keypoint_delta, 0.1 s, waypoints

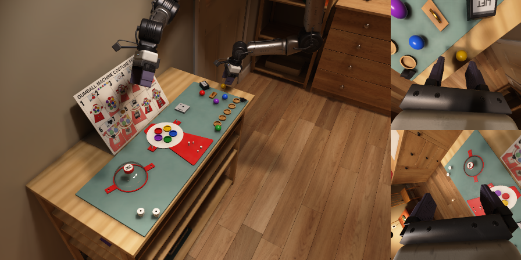R -187 609 876, -23 78 -59, -48 43 76, 94. L 172 927 1360, -28 96 -1, -16 -4 99, 46. Base. Camera 999, 0 69 72, 100 0 0

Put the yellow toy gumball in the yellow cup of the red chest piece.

R501500500499500500500501500 L495505517510504498500500497
